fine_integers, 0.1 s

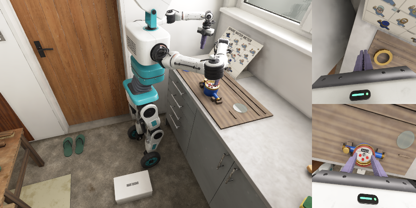R 382 -330 1025, 1 -1 -100, -5 -100 0, 54. L 610 107 1039, 0 0 -100, 38 -93 -1, 3. Base. Camera -406 -1061 1719, 33 66 -67, 90 -43 2
38182,-32980,102546,31353,-850,224,5397,61012,10729,103892,-30778,-6056,50,317,0,0,0

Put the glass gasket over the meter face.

38184,-32981,102047,31359,-843,193,5674,61011,10728,103891,-30778,-6055,50,659,-4,-2,-2
